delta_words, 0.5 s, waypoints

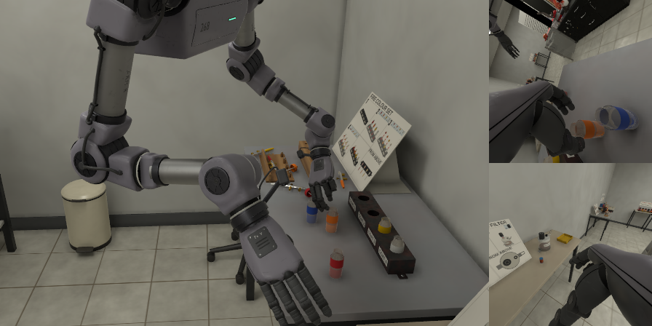R 106 509 621, 45 88 13, 27 0 -96, 96, tips 15 -12 123, 26 105 124, 5 106 125, -16 106 122, -40 102 103. L 266 729 1304, 41 89 -19, 42 0 91, 52, tips 15 -13 124, 24 -80 126, 5 -80 125, -11 -40 66, -27 -38 60. Base. Camera 826, 1 42 91, 100 -1 0

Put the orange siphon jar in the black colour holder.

R near 1t500500500i500500500r500500500 L right 17 down 35 near 9 open 1t500500500i500500500m500500500r500500500l500500500 B500500500
